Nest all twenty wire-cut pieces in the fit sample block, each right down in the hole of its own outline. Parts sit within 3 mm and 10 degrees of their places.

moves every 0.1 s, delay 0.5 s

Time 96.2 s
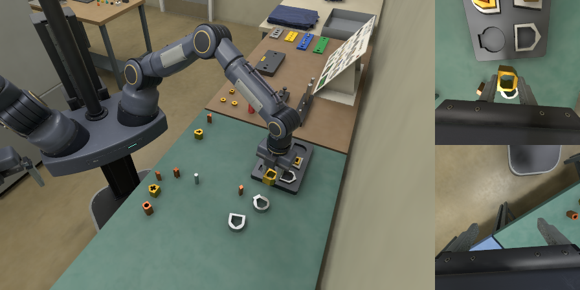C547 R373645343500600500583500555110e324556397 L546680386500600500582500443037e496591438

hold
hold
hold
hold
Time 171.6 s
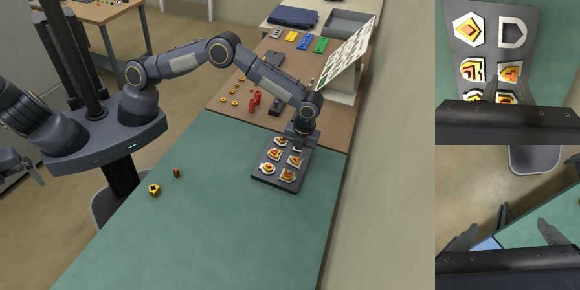C547 R373645343500600500583500555110e324556397 L568686411500600500588500452040e504600446

L431500484500524501500
L432499485500523500500
L430499485500524500500
L430499485500524501500
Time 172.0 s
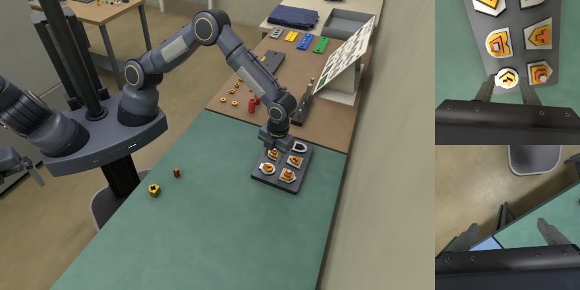C547 R372645343500600500583500555110e324556397 L544685406501600500570499428046e495584448

L433499486501523501500
L433500486501524500500
L432500485500524500500
L432499485500523501500
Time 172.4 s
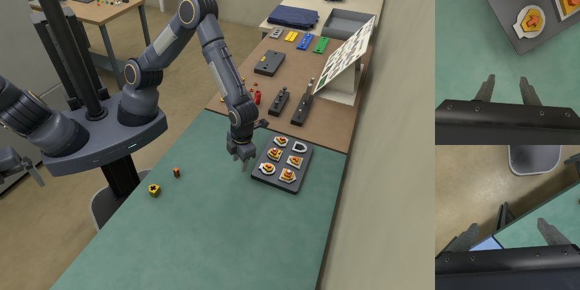C547 R373645343500600500583500555110e324556397 L514685399501600500540499408046e485574449

L433500485500523501500
L434502485500523501500
L438504486500522500500
L450509490500517500500e481504474
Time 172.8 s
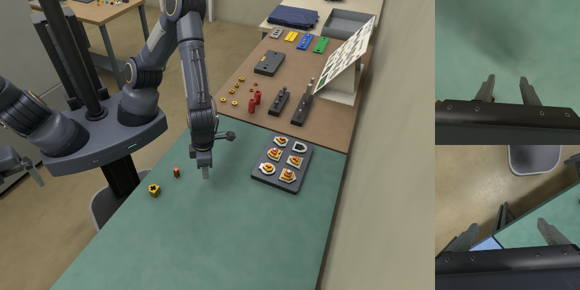C547 R372645343500600500583500555110e324556397 L484685392501600500505500400046e477569446

L467512494499512501500e486506478
L483509497499506501500
L494505499
hold
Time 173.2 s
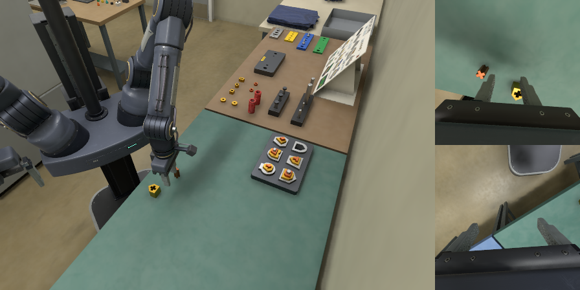C547 R372645343500600500583500555110e324556397 L456685385500600500470500405046e470568437

hold
L501500501500500500500
hold
hold
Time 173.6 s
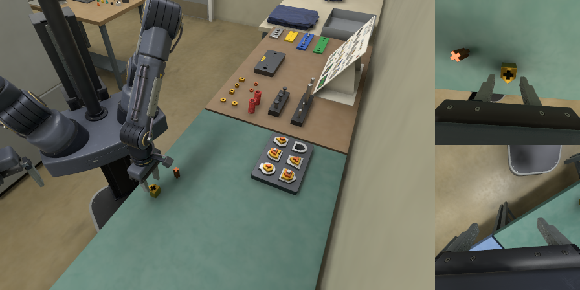C547 R372645343500600500583500555110e324556397 L443690382500600500456500410046e464570428

hold
hold
L501500501
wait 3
L499505501
L498511500
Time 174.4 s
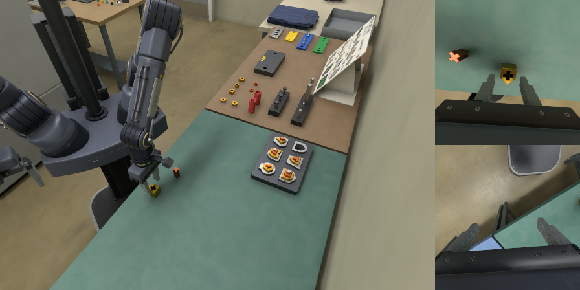C547 R372645343500600500583500555110e324556397 L443690382500600500456500410046e464570427

L498512501
L499509501500500500460
L500505501500500500460
L501501501500500500460
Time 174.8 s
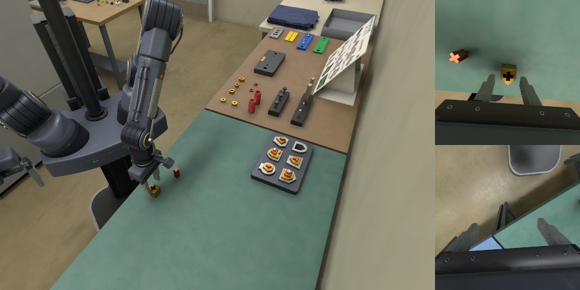C547 R372645343500600500583500555110e324556397 L444690382500600500456500410046e464570427

hold
hold
L499500501500500500464
hold
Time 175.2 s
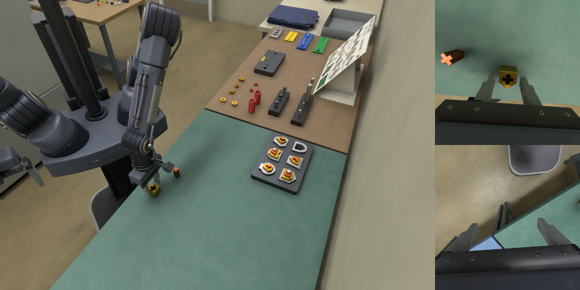C547 R372645343500600500583500555110e324556397 L443695382500600500456500410046e463573423

hold
L500497501
L501486501499499500500
L505472502499496500500
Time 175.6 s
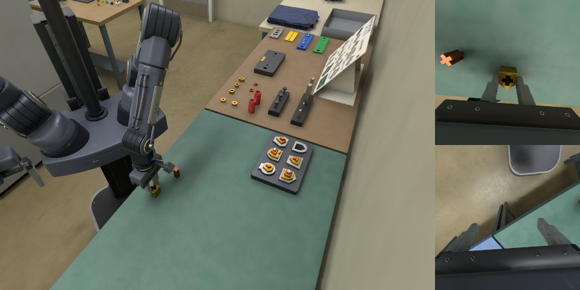C547 R372645343500600500583500555110e324556397 L443695382500600500456500410032e463573423

L520459508500486500500
L538455514500476500500
L553466519500466500500
L562481523500459500500
L564493523500458500500
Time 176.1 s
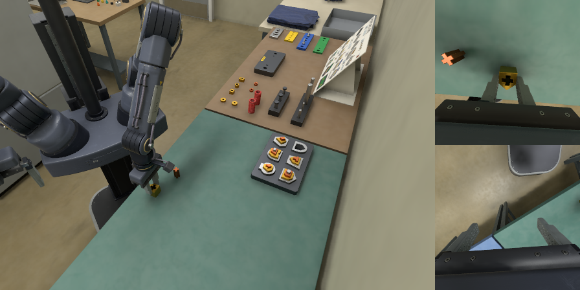C547 R372645343500600500583500555110e324556397 L443693382500600500457500410032e463572425

L564498523500458500500
L565499524501458500500
L564499523501458499500
L565499523500457499500
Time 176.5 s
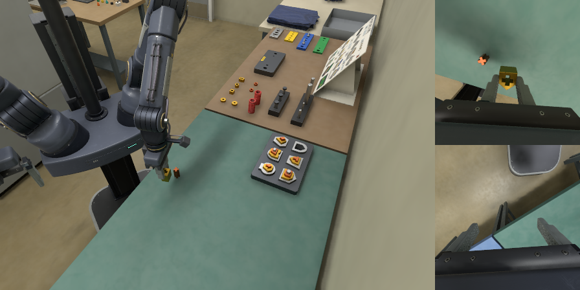C547 R372645343500600500583500555110e324556397 L458677387500600500489500401032e467564443

L564499523500458499500
L563499523500459500500
L563499523500458500500
L565499523500457499500
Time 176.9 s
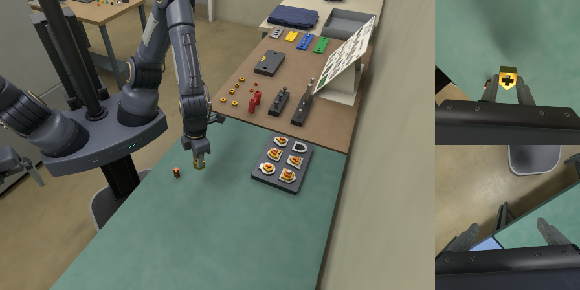C547 R372645343500600500583500555110e324556397 L486675397499600500550500414032e471563452

L564499523500458499500
L564499523500458499500
L564499523500458499500
L564499523500458499500
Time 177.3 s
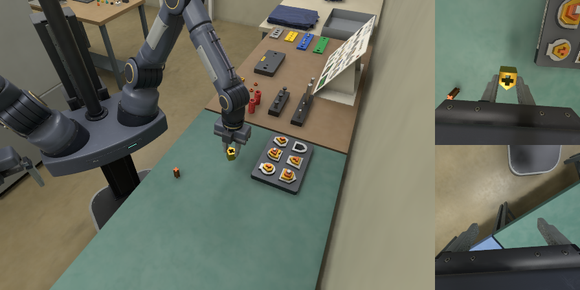C547 R372645343500600500583500555110e324556397 L514675407499600500592501461032e477566454

L563499523500458500500
L560503522500461500500
L551509518500467499500
L534517512500477498500
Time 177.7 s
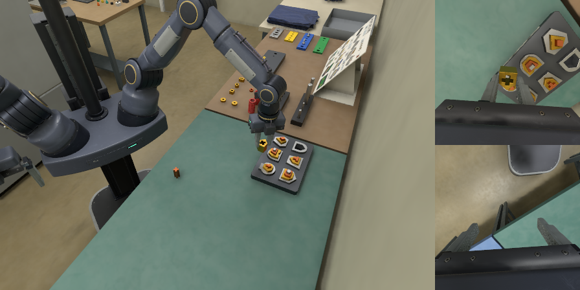C547 R373645343500600500583500555110e324556397 L543675417500600500597500525032e486574450

L517522506500488499500
L506518502500495499500
L501509500
L499502500
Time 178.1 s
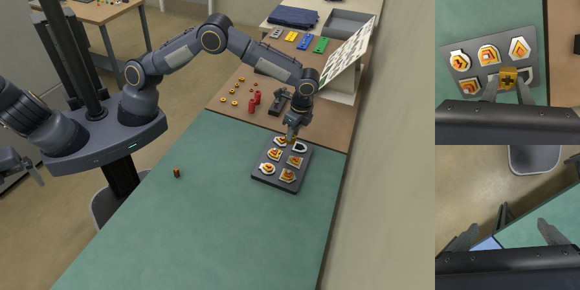C547 R373645343500600500583500555110e324556397 L570676426499600500564501577032e499592447

hold
hold
hold
hold
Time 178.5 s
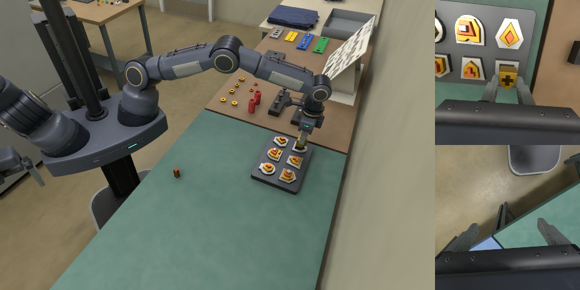C547 R373645343500600500583500555110e324556397 L580685430499600500545500589032e506605447

hold
L498497499
L497497499
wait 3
L498500501
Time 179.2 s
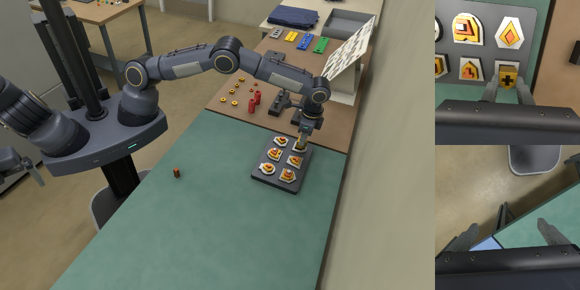C547 R373645343500600500583500555110e324556397 L580686430500600500545500589032e506606447

L497502501
L499502500
L500503499
L500504499
L499503500
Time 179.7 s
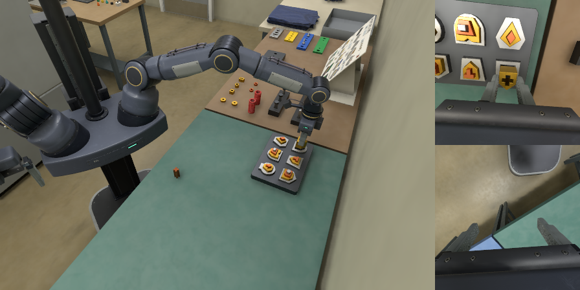C547 R373645343500600500583500555110e324556397 L580686430500600500545500589032e506605446

hold
hold
hold
L499502500
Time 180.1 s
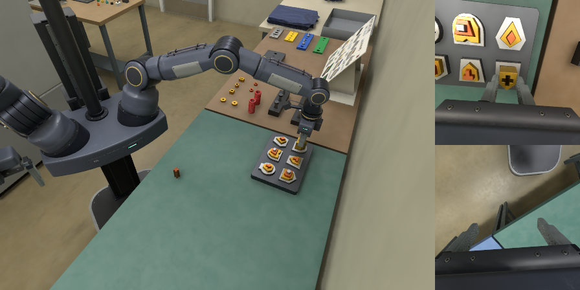C547 R373645343500600500583500555110e324556397 L580688429500600500545500589032e506606446

L499506500
L499508501
L499507501
L498506500
L499503500500500500510
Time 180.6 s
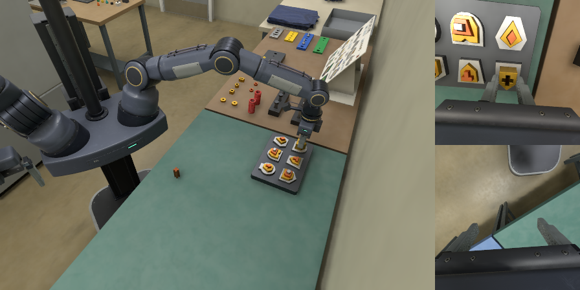C547 R373645343500600500583500555110e324556397 L580689429500600500545500589032e507606446

L499501500500500500508
hold
hold
L499497501
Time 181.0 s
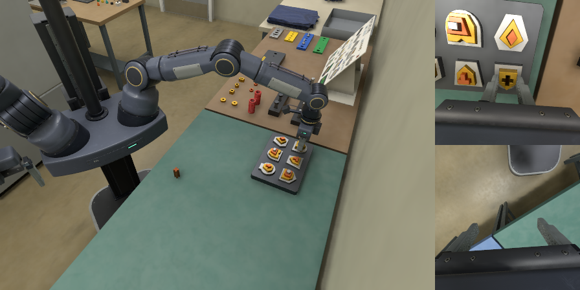C547 R373645343500600500583500555110e324556397 L580692429500600500545500589032e507608446

L498486501
L493475499500501500494
L478472495
L460477491500502500500e473452492
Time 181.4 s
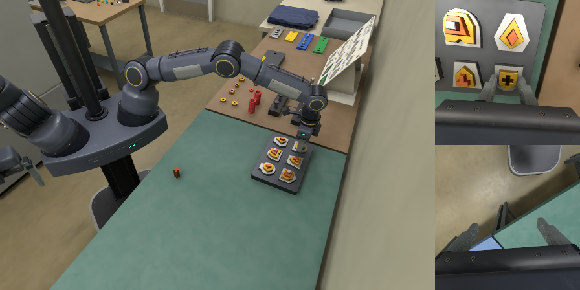C547 R373645343500600500583500555110e324556397 L580694429500600500545500589040e507609446

L445486487500503500500e466448493
L436494485500504500500e464453497
L432498485500504500500
L431500485501504501500
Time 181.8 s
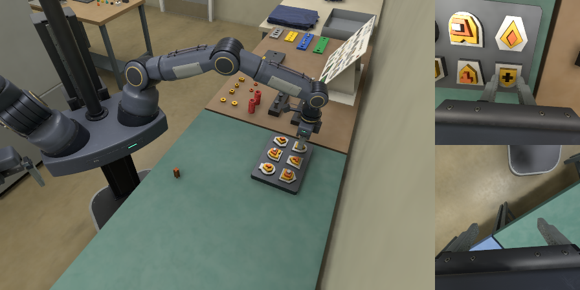C547 R373645343500600500583500555110e324556397 L579689429500600500545500589034e506605446

L431500484500503501500
L431500484500503501500
L431499485500504501500
L431499484500504500500
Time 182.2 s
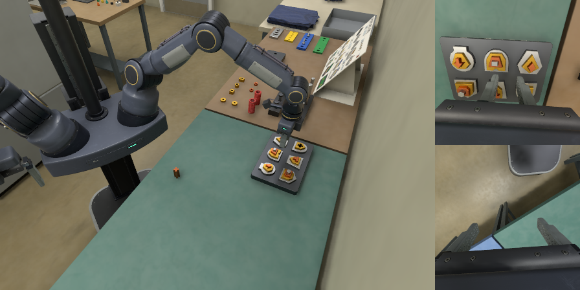C547 R372645343500600500583500555110e324556397 L557682424501600500549500587034e492584444

L433499484500504500500
L432499484501504501500
L433499485501504501500
L432500484500504501500
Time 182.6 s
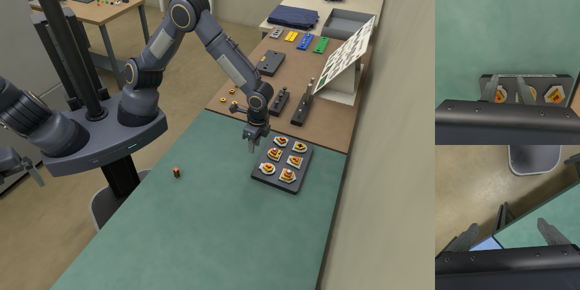C547 R373645343500600500583500555110e324556397 L528683417501600500554500584034e478570445

L433502485500503501500
L437505486500503500500
L452509489500503500500
L466512493
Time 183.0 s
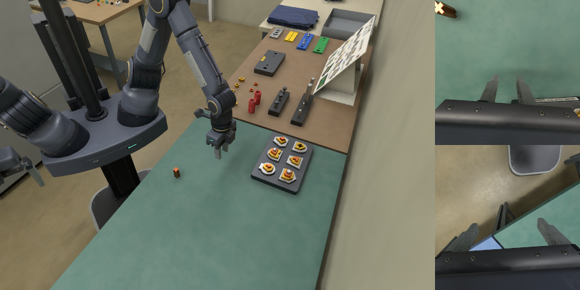C547 R372645343500600500583500555110e324556397 L499682410501600500559500581034e465563445

L484509497499501501500
L495505499
hold
L500500501
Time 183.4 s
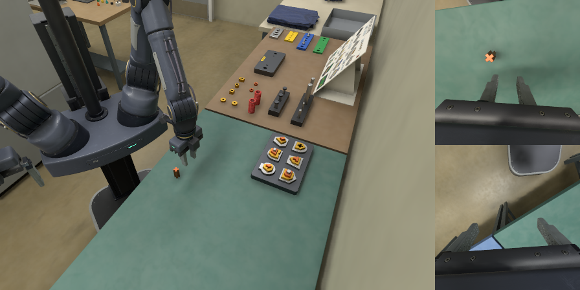C547 R372645343500600500583500555110e324556397 L471683403501600500563499578034e453559442

hold
hold
hold
hold
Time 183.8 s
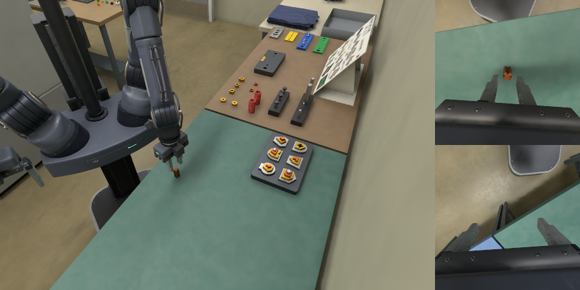C547 R372645343500600500583500555110e324556397 L461687400500600500564500576034e449560437

L501500502
L501501502
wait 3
L500505500
L499511499
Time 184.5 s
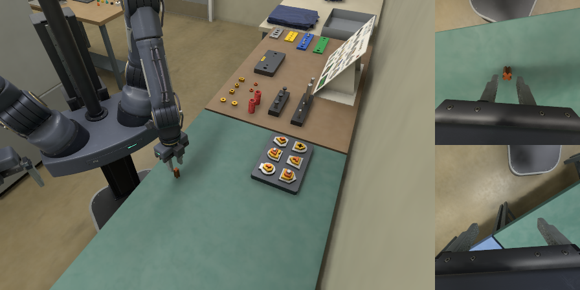C547 R372645343500600500583500555110e324556397 L462688401500600500564500576034e450560437

L499512500
L499509501500500500466
L500505501
hold
hold
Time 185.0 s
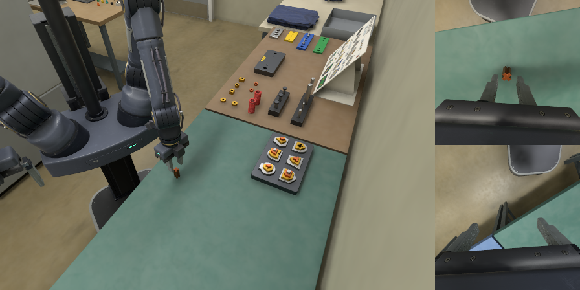C547 R372645343500600500583500555110e324556397 L462689401500600500564500576034e450561435

hold
hold
L500497501
L501485501
